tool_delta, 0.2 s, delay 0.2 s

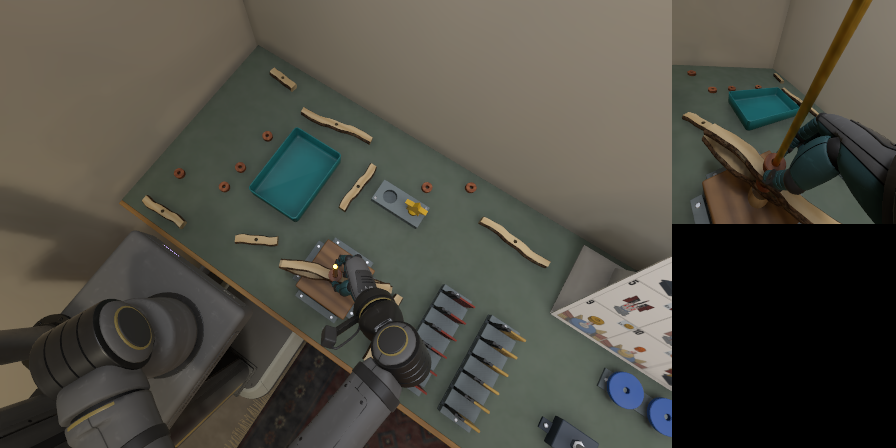R 2 588 39, -42 91 3, 8 0 100, 11, tips 13 22 105, 13 55 105, 5 37 57. Base. Camera 729, 0 97 23, 100 0 0

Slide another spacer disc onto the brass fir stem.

R492500515500500500499t500500500i500500499m500500500 B500500500
